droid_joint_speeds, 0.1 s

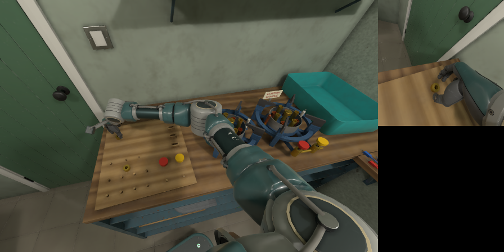R joints 72 15 -83 70 51 -55 38, 672 69 43, 0 0 -100, 91 41 0, 42, tips 15 18 125, 24 75 126, 7 75 125, -10 41 66, -21 39 60. Torso joints 724. Base. Head -28 48. Camera 124 -39 583, 59 -31 -75, -47 -88 0

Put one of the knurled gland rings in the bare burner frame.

[-0.04, -0.01, -0.01, -0.04, -0.03, 0.05, -0.01, 0.59, 0.000, 0.034, 0.008, 0.002, -0.023, 0.008, 0.000, -0.021, 0.000, 0.000, 0.000, 0.000, 0.000, 0.000, 0.000, -0.001, 0.000, 0.000, 0.00, 0.00, 0.00]
